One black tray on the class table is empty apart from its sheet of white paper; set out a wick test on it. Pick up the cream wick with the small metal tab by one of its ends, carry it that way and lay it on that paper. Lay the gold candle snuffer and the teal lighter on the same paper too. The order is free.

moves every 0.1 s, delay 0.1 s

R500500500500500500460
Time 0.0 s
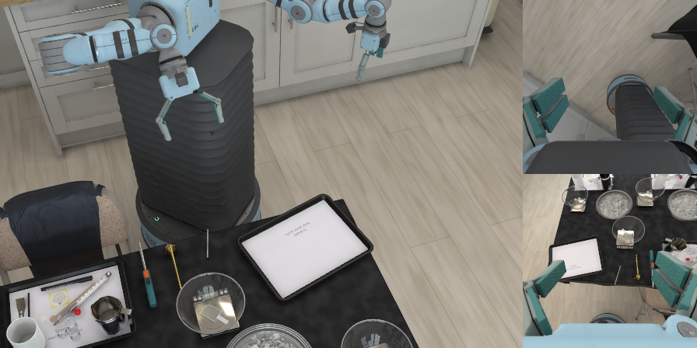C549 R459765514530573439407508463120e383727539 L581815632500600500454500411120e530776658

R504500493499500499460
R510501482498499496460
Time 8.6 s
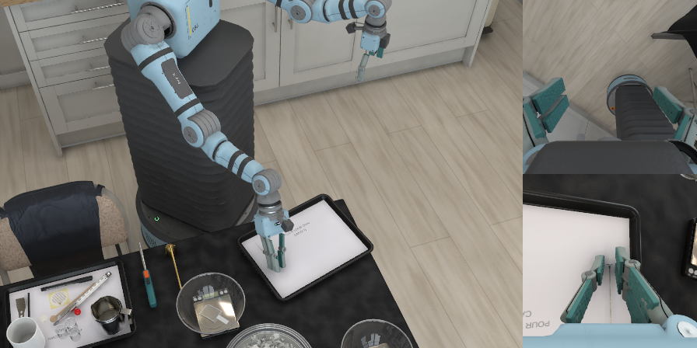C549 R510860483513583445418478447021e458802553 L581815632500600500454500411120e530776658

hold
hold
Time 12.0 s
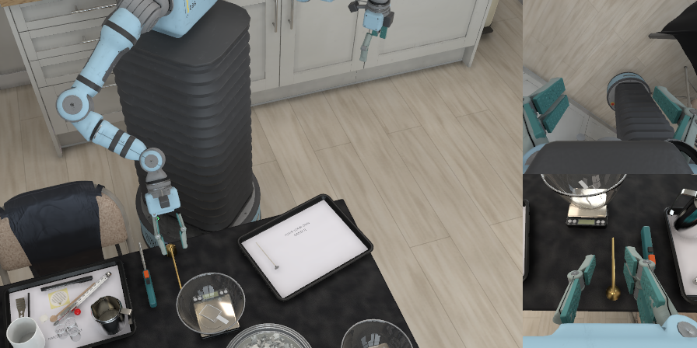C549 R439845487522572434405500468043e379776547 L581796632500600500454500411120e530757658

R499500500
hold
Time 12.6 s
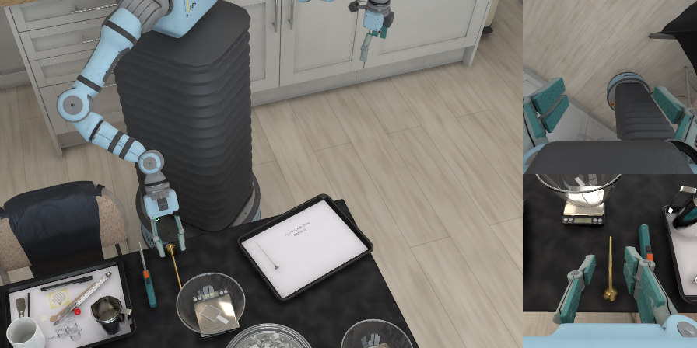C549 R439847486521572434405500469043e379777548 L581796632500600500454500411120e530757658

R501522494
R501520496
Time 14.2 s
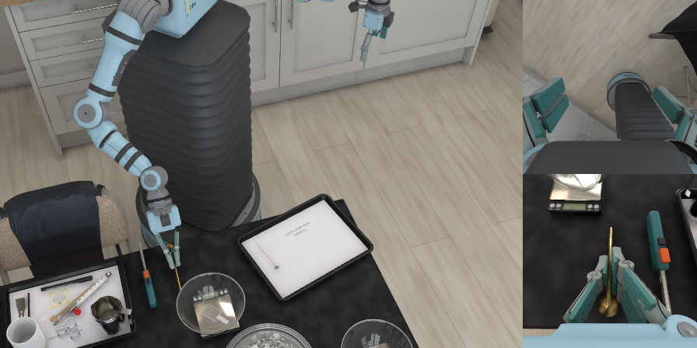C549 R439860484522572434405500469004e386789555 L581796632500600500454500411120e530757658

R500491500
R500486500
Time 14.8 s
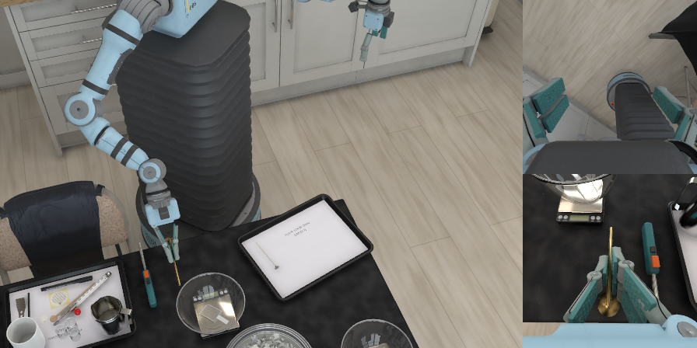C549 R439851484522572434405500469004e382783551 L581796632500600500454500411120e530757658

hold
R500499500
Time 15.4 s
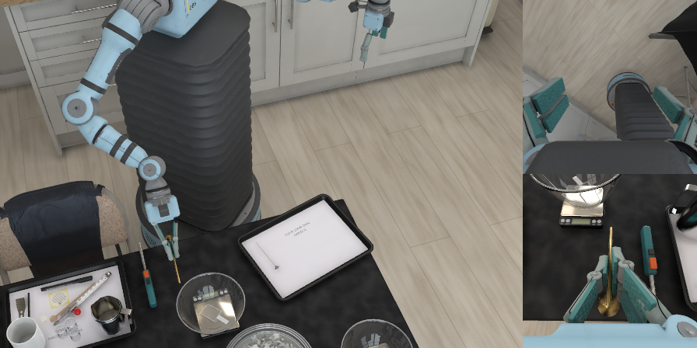C549 R440849484522572434405500469004e381780549 L581796632500600500454500411120e530757658

R526484514
R539487514500501500500
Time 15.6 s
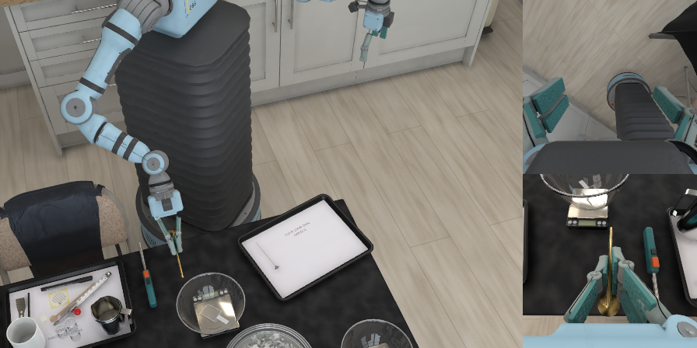C549 R443845487521572434405500469004e381779549 L581796632500600500454500411120e530757658

R548491513
R552495512
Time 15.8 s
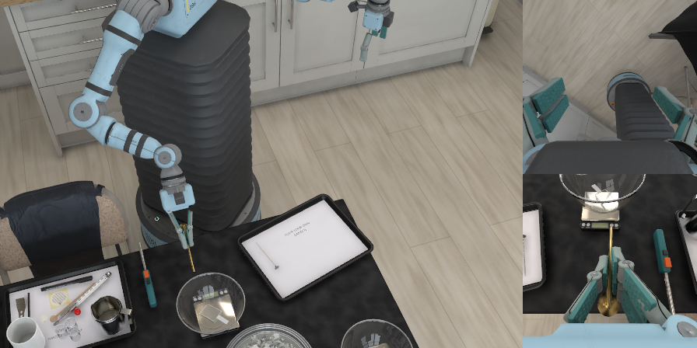C549 R452843490520572434405499470004e385785550 L581796632500600500454500411120e530757658

R554499510
R554501509
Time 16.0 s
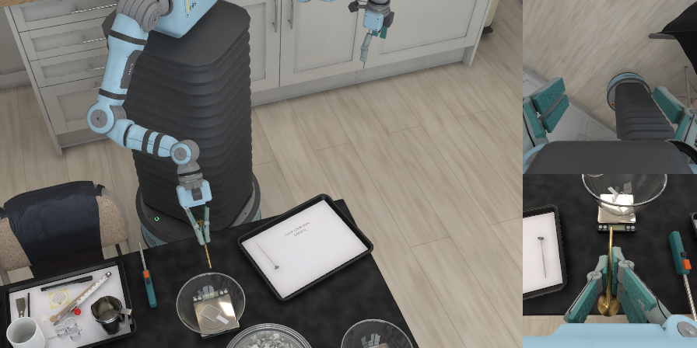C549 R463842492520572434405499470004e394794554 L581796632500600500454500411120e530757658

R554503509
R553505508
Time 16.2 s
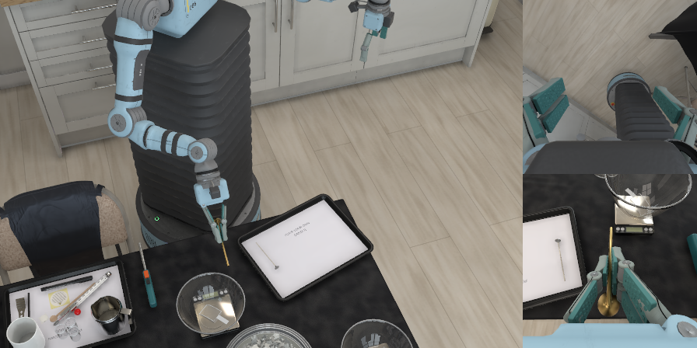C549 R475843494520572434405499470004e407800559 L581796632500600500454500411120e530757658

R553507507
R552508506
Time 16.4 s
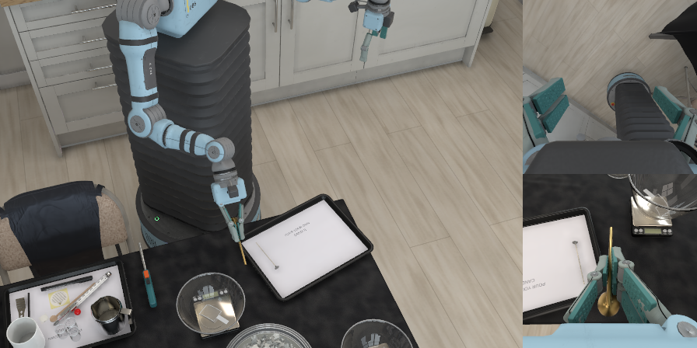C549 R486844495520572434405499470004e419804563 L581796632500600500454500411120e530757658

R550511505
R546513504
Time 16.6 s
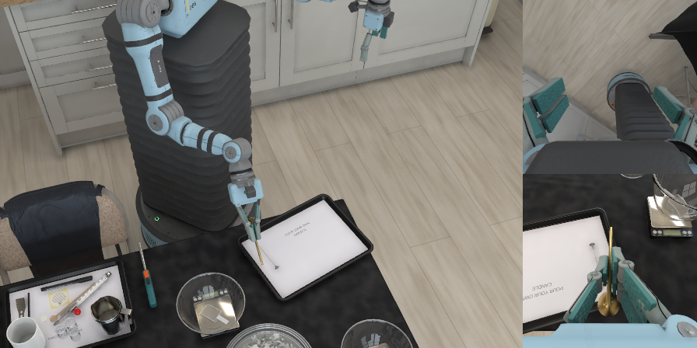C549 R497846496520572434405499470004e431804566 L581796632500600500454500411120e530757658

R537515503
R527515503
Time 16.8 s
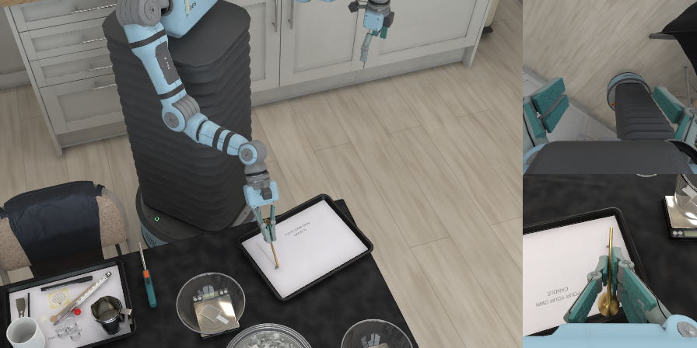C549 R507849497520572434405499470004e443801567 L581796632500600500454500411120e530757658

R518514501
R511514500
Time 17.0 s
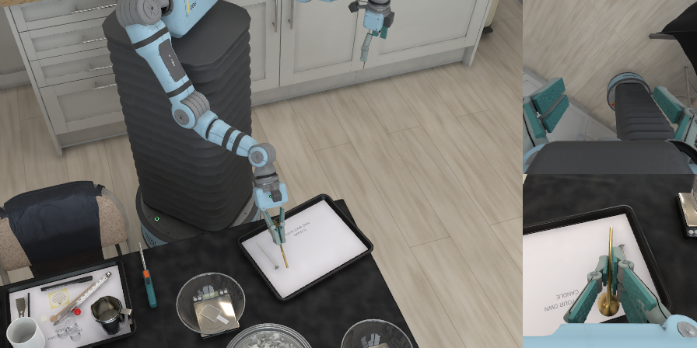C549 R512852497520572433405499470004e450798568 L581796632500600500454500411120e530757658

R506513499
R502512500
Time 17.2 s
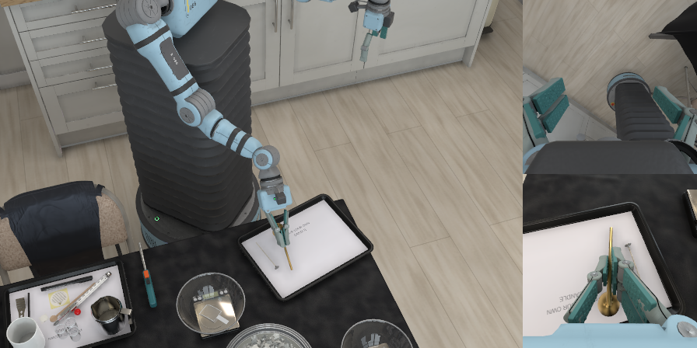C549 R514855497521572434405500470004e454796567 L581796632500600500454500411120e530757658

R500509500
R499506500
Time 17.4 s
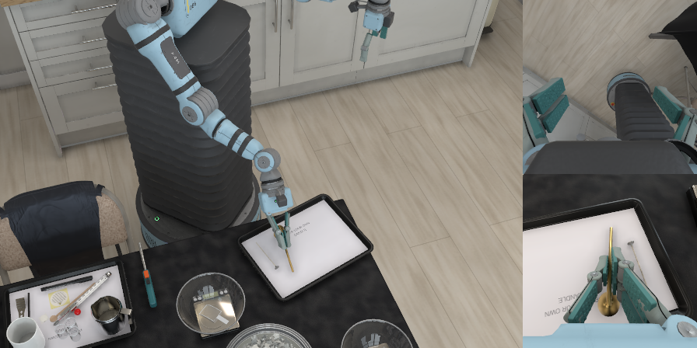C549 R515857497521572434405500470004e456794567 L581796632500600500454500411120e530757658

R499504500
R499501500500500500520
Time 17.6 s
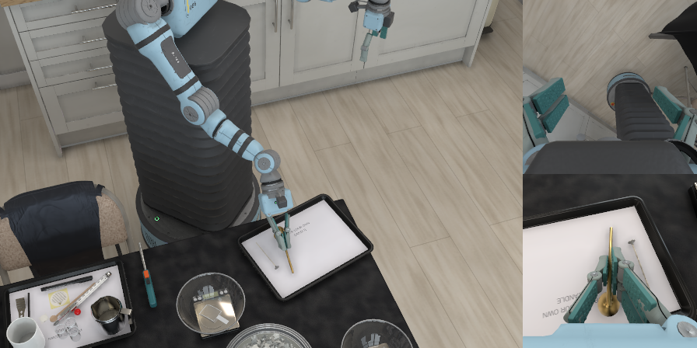C549 R515858497521572434405500470004e456794566 L581796632500600500454500411120e530757658

R499500500
hold
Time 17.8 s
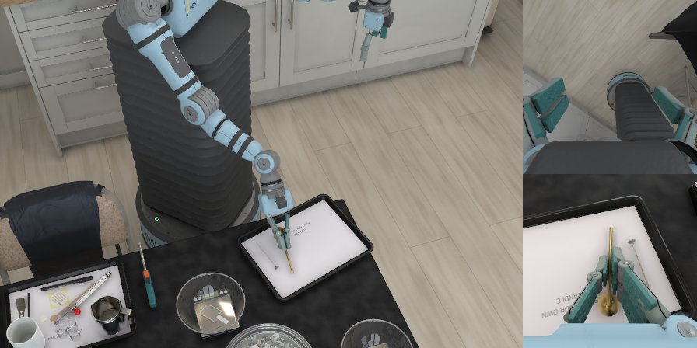C549 R515858497521572434405500470008e457794566 L581796632500600500454500411120e530757658

hold
hold
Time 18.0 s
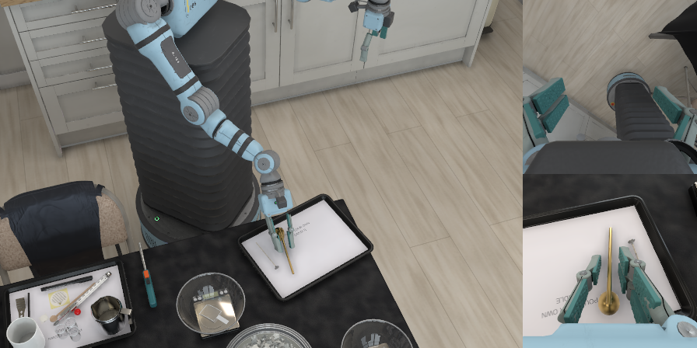C549 R515858497521572434405500470026e456794566 L581796632500600500454500411120e530757658

hold
R499493500
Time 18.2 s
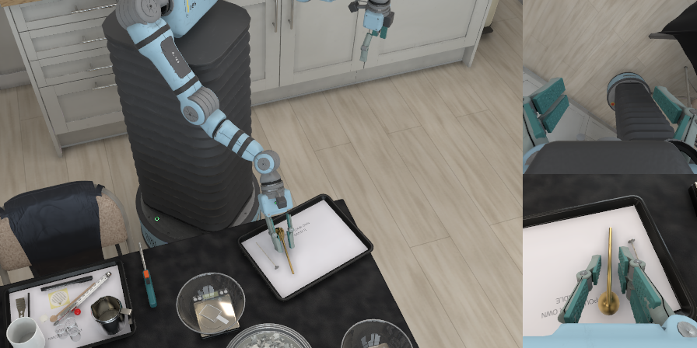C549 R515858497521572434405500470026e456794566 L581796632500600500454500411120e530757658

R498485500500500500522
R494477498
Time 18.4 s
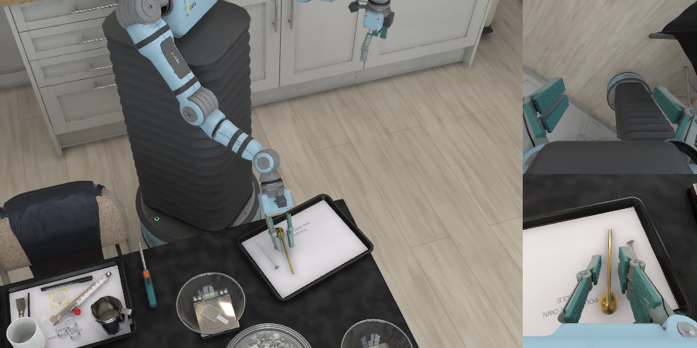C549 R514856497521572434405500470026e456794567 L581796632500600500454500411120e530757658

R488473497
R478471495
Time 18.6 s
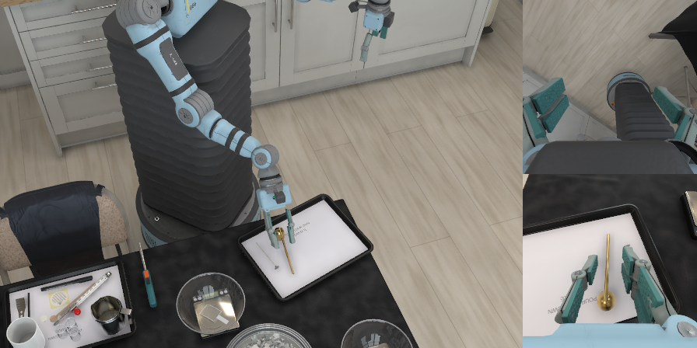C549 R513851497521572434405500470045e453797567 L581796632500600500454500411120e530757658

R468473493
R457479489
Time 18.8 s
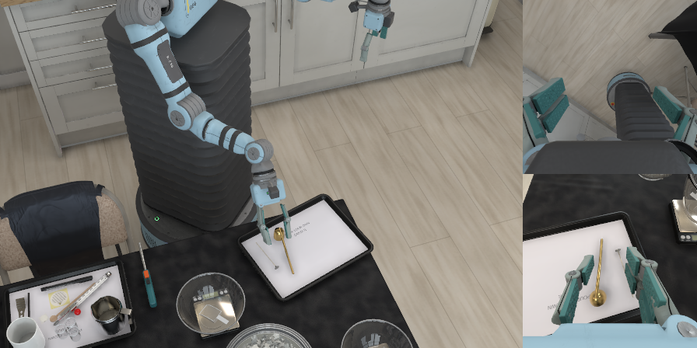C549 R508845496521572434405500470048e447799567 L581796632500600500454500411120e530757658

R450485488500501500500
R446491487
